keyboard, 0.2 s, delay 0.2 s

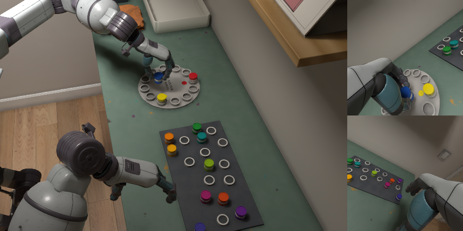R -80 860 495, 0 100 0, 100 0 6, 119, tips 21 -14 152, 30 130 154, 6 130 155. L -57 981 1097, 1 100 0, -99 1 -15, 28, tips 21 -34 153, 34 -82 155, 9 -83 154. Base. Camera 1088, 0 74 67, 100 0 0

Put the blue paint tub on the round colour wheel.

L> a11 f7 w43 x15
